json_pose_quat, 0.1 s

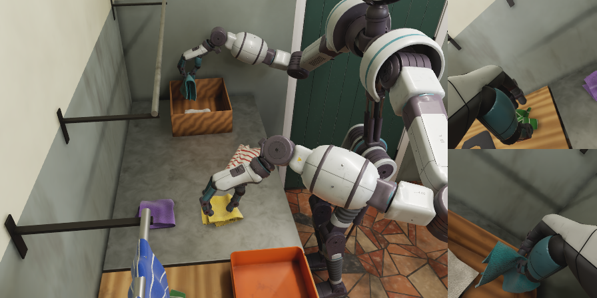R 675 -612 1003, 21 0 -98, 98 0 21, 7, tips 23 51 151, 29 77 154, 6 79 154. L 604 445 1088, 24 5 -97, -95 -17 -25, 42, tips 21 -27 153, 30 -89 155, 6 -90 154. Base. Camera 663 1251 1913, -7 -79 -60, -100 10 -1
{"right": {"position": [0.675, -0.612, 1.003], "rotation": [0.074, 0.705, 0.702, 0.074], "gripper": 0.007, "thumb": [0.023, 0.051, 0.151], "index": [0.029, 0.077, 0.154], "middle": [0.006, 0.079, 0.154]}, "left": {"position": [0.604, 0.445, 1.088], "rotation": [0.097, -0.762, 0.635, -0.078], "gripper": 0.042, "thumb": [0.021, -0.027, 0.153], "index": [0.030, -0.089, 0.155], "middle": [0.006, -0.090, 0.154]}, "base": [0.000, 0.000, 0.000]}

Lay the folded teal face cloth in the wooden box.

{"right": {"position": [0.681, -0.612, 0.994], "rotation": [0.079, 0.704, 0.701, 0.078], "gripper": 0.000, "thumb": [0.024, 0.067, 0.145], "index": [0.030, 0.064, 0.150], "middle": [0.006, 0.074, 0.151]}, "left": {"middle": [0.006, -0.089, 0.154]}}
